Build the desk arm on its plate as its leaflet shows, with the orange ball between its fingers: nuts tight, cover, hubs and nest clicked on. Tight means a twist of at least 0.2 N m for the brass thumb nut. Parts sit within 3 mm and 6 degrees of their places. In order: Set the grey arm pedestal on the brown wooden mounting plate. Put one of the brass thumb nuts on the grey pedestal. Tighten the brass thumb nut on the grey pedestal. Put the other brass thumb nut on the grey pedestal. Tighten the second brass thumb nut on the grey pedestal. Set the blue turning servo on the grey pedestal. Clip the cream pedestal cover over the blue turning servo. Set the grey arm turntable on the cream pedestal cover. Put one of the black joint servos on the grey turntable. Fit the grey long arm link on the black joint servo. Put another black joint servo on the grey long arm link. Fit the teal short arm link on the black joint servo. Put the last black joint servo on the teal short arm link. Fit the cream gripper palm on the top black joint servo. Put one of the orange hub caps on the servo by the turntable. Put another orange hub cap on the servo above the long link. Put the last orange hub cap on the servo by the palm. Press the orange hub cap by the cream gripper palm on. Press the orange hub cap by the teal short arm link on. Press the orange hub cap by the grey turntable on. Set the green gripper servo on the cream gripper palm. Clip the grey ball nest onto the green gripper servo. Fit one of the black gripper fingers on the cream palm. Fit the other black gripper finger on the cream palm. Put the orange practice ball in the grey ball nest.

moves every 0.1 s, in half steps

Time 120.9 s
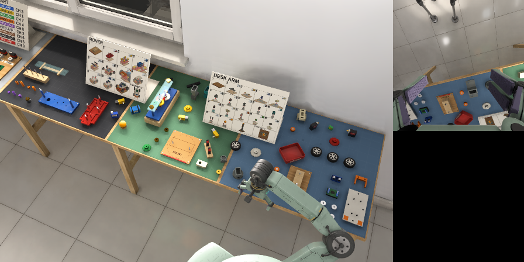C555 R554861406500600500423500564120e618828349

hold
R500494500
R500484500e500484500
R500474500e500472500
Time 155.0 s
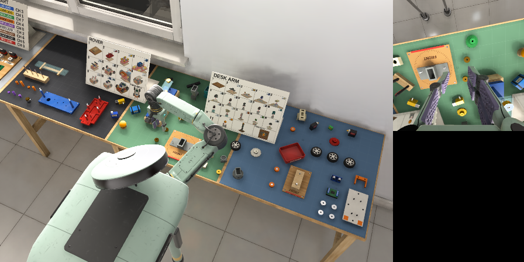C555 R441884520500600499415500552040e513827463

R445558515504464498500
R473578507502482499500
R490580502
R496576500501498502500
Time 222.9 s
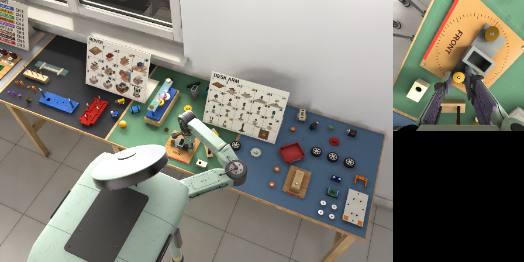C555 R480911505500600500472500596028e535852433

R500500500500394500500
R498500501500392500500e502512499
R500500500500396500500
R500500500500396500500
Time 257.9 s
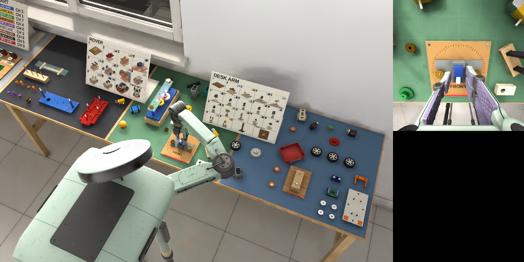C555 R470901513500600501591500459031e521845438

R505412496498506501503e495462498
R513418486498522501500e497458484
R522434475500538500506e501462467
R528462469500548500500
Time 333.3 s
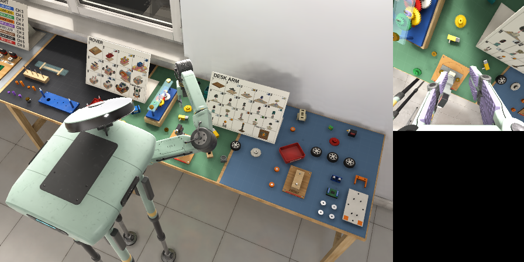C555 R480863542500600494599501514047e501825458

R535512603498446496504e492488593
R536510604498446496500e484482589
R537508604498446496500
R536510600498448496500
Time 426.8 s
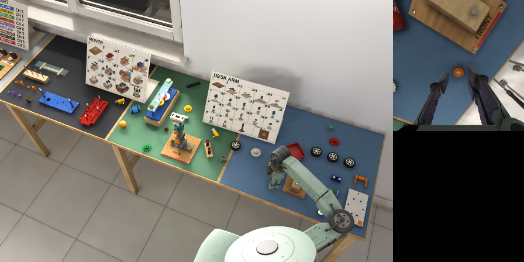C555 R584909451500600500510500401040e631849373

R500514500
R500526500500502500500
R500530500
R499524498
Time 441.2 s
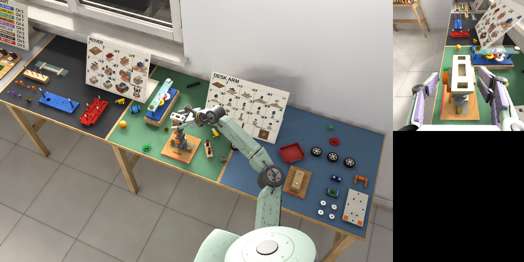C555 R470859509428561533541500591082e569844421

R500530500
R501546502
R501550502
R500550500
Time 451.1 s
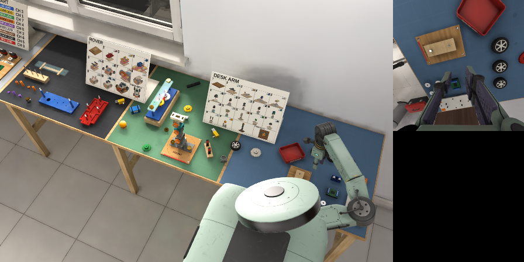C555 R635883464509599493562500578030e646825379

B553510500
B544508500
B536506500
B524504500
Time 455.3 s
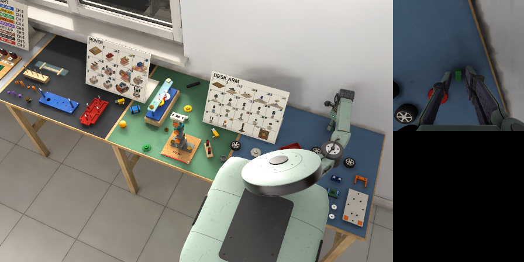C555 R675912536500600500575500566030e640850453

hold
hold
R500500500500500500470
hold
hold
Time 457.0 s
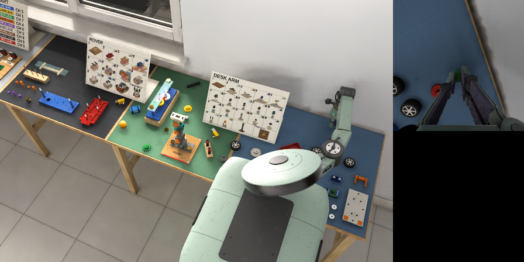C555 R675905536500600500575500566011e640848452

R491408489504504505500
R482400479508508508500
R471404473510510509500
R461410471510508509500
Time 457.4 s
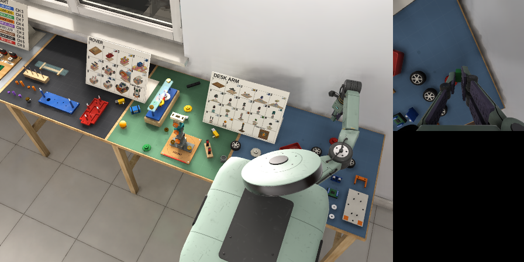C555 R670884531496600507579498561011e644838443

R450412475508504508500
R438420487500498504500
R429426497493490499500
R427428512492488497500
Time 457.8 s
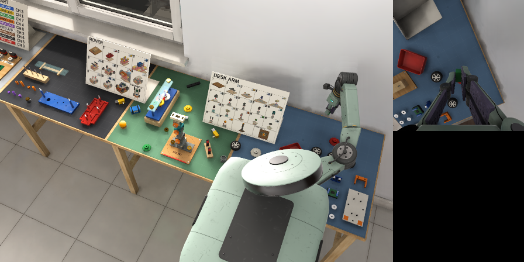C555 R657867529495600507577499564011e644828438

R434426519494490496500
R443420524497496499500
R453420527501500502500
R465432526504502505500
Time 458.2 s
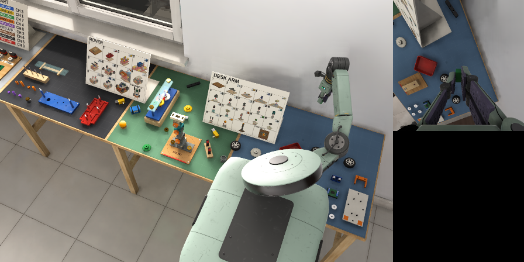C555 R645849534495600506576500566011e636820446

R478450520506502504500
R489474511
hold
R500500500
hold
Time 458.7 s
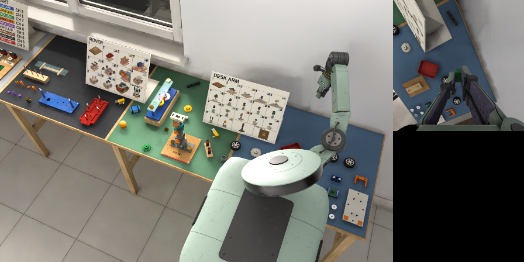C555 R643845536494599508576499565011e633817448

B499500500
B498502500
B497505500
B495508500
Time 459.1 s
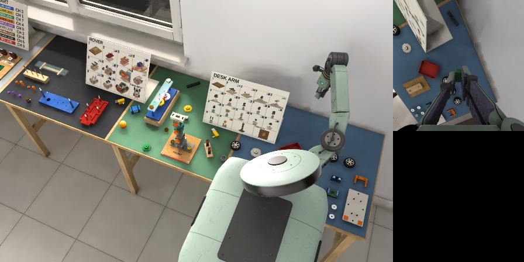C555 R641845536494599508576499565011e632817448

B492512500
B490516500
B488519500
B486522500
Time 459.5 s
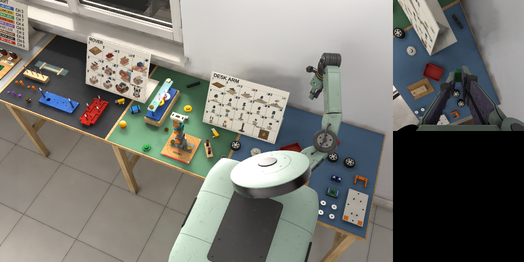C555 R633845534494599508576499565011e624817447

B484524500
B482527500
B480530500
B479533500
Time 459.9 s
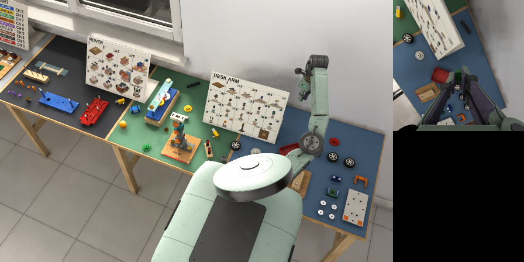C555 R618845532494599508576499565011e610817445

B477535500
B476537500
B475539500
B474541500
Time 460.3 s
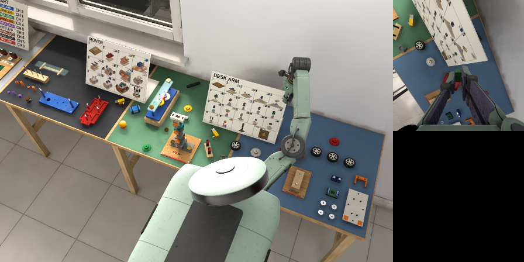C555 R599845529494599508576499565011e591817442

B473542500
B472543500
B471544500
B471545500
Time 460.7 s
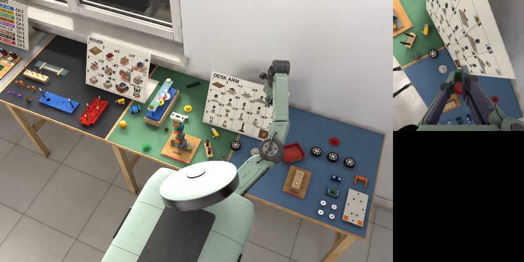C555 R576845525494599508576499565011e569817438

B472544500
B471545500
B471544500
B472543500
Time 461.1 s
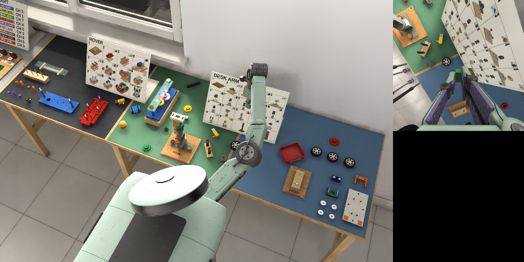C555 R553845522494599508576499565011e546817434

B473542500
B473541500
B474541500
B475540500
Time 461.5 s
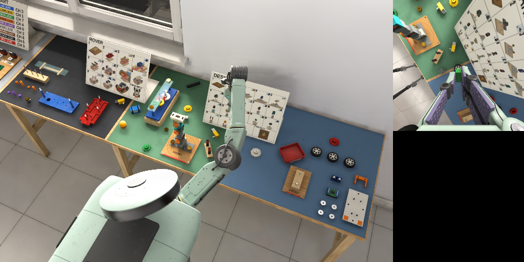C555 R532844518494599508576499565011e524817431

B476537500
B477534500
B478533500
B481530500
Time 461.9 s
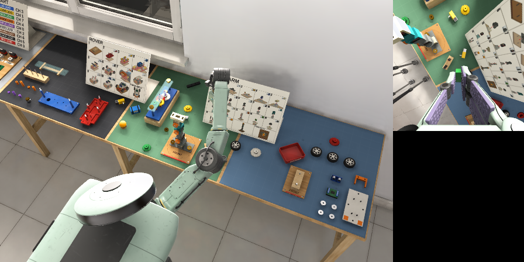C555 R514844515494599508576499565011e506817428

B483527500
B484525500
B486522500
B488519500
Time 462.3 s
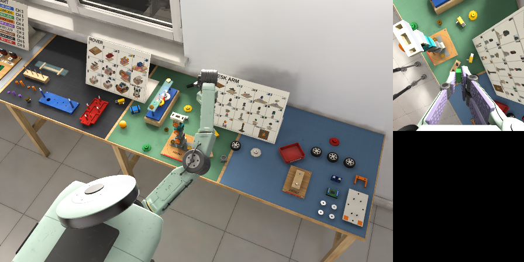C555 R502844514494599508576499565011e493817426

B491514500
B492511500
B494508500
B497505500
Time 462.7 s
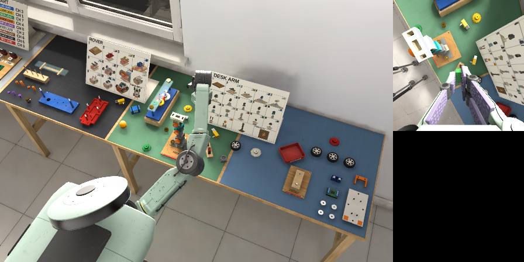C555 R497844513494599508576499565011e487817425

hold
hold
hold
hold
hold
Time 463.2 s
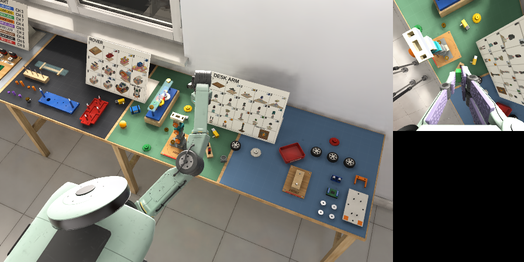C555 R497845513494599508576499565011e486817425

hold
R497474499500498500500
R488450498500496500500
R464450498497486497500
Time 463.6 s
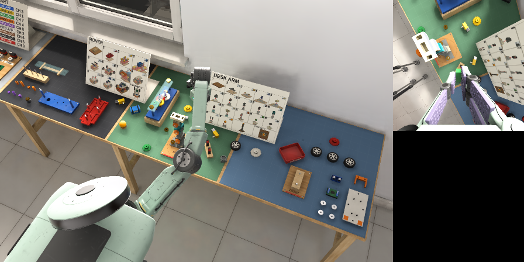C555 R495838513494600508574500567011e484815427

R441468495495474493500
R428486494495468493500
R424494491493466494500
R421502492493464494500
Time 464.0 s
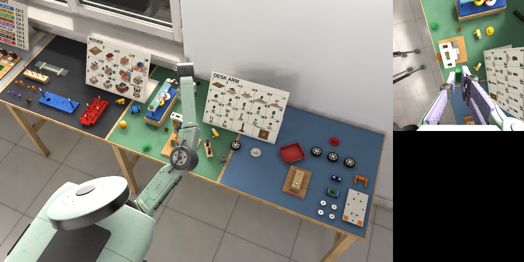C555 R479835511498600502556499583011e481811427

R423508493496466495500
R447522494497476497500
R472534496497488499500
R493528499498496501500
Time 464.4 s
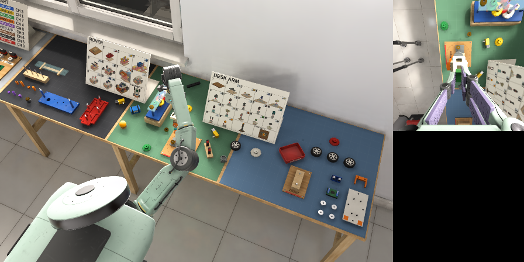C555 R469840510501600500543500591011e481812427

hold
R500500500
hold
hold
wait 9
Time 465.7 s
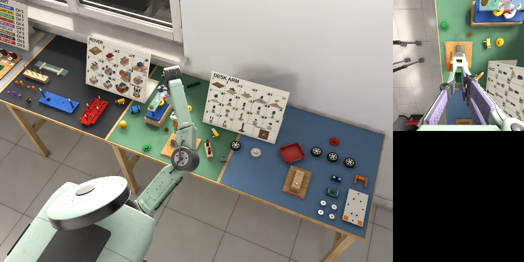C555 R469841510500600500542500591011e482813427

hold
R501508502
R501514502
R501518502
R500518500
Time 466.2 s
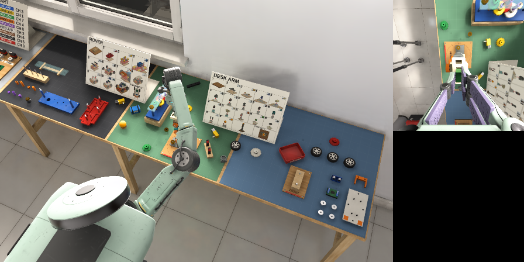C555 R469843510500600500542500591011e483814427

R500520500503500501500
R500520500
R500512500
hold
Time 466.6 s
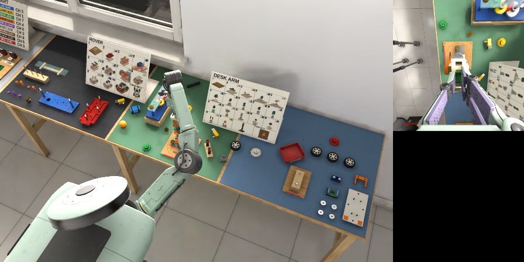C555 R469847510500600501542499591011e485816426

hold
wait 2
R500502500500500500512
hold
hold
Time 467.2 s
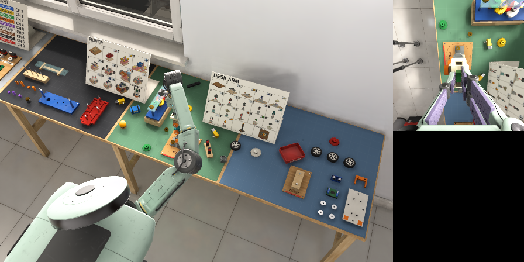C555 R469847510500600501542499591015e485816426

hold
hold
hold
hold
hold
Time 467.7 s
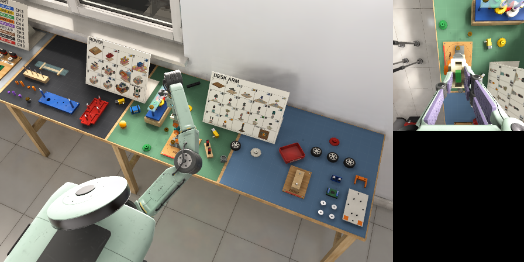C555 R469847510500600501542499591023e485816426

R502472499
R509450496500506500506
R537462484500522500500
R572494474500540500512
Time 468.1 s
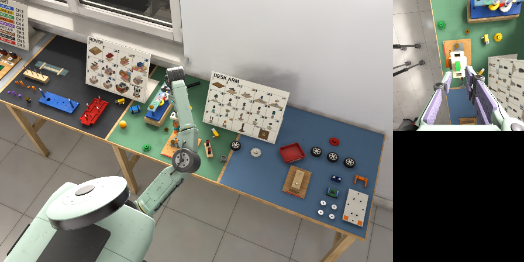C555 R475840508500600501552499585031e483813425

R594516466498550501500
R595528464498552501510
R594532465500552500500
R592532465499550498508
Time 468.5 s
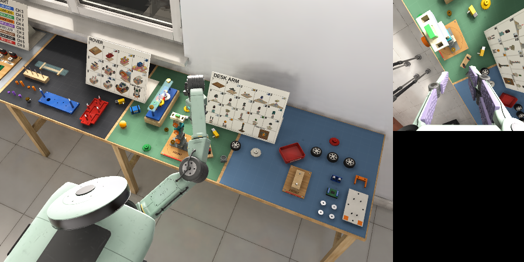C555 R495846501500600501581500559045e490814416

R595534464499552498500
R594534465500552500500
R594536465500552500500
R590542466500550500500
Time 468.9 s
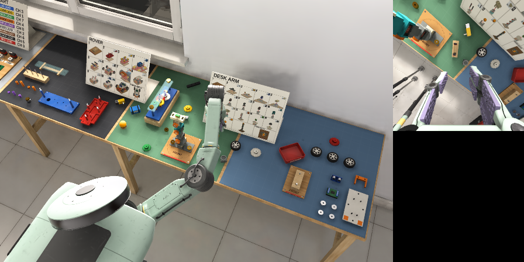C555 R516854493500600500597500523047e496818409

R572560474500540500500
R552580480500530500500
R527586491500516500500
R509584496
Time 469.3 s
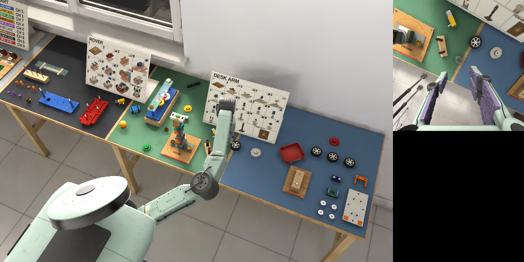C555 R525870489499600500600501504047e501825404

R502582499
R500580500
R500578500
R500578500
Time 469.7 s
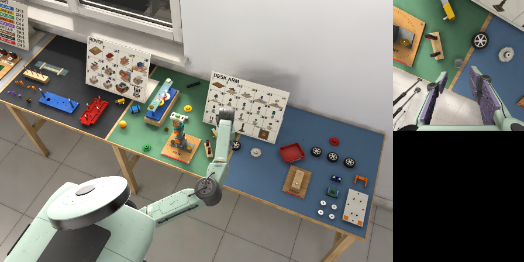C555 R526888489500600500600500505047e504833402

R500576500
R500576500
R500566500
R500552500
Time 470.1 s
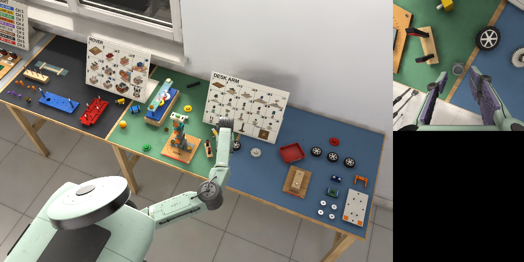C555 R526904489499600500600501505047e506840401

R500532500
hold
hold
hold
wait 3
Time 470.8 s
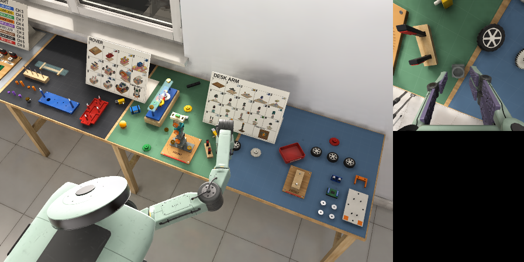C555 R526906489500600500600500505047e506842401

R498518501499502498500
R498536501
R500542500
R502534499
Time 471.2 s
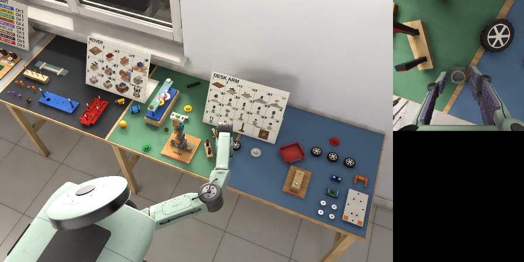C555 R526913489500600500600500504047e507845401

R500520500
hold
hold
R500498500500500500473
hold
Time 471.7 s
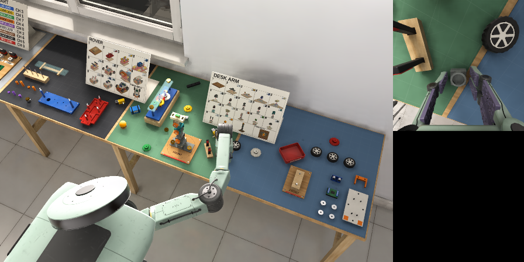C555 R525915489500600500600500504047e507846401

R500500500
hold
hold
hold
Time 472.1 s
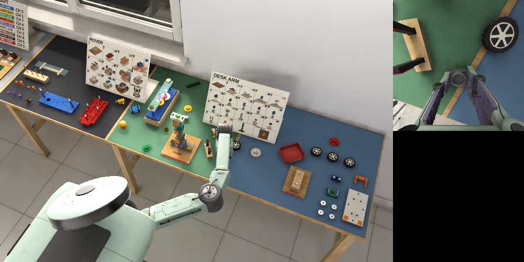C555 R525915489500600500600500504032e507846401

hold
hold
hold
hold
